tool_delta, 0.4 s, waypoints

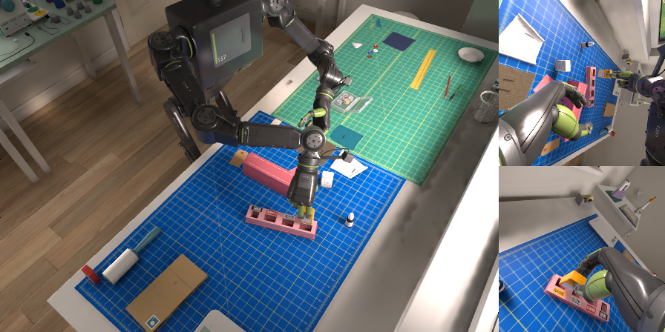R 123 973 625, 2 100 0, -31 1 -95, 16, tips 15 31 124, 23 62 125, 6 62 125, -10 43 56, -22 42 51. L 139 912 888, -78 -1 -63, -40 -76 51, 37, tips 15 -21 124, 24 -72 125, 6 -72 125, -10 -40 66, -22 -39 60. Base. Camera 1102, -4 77 63, 100 5 0

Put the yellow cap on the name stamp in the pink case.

R499499510500500499485t501518494i499491497m500489495r500500500l500500500 L500500501500500500501t500500500i500500500m500500500r500500500l500500500 B500500500
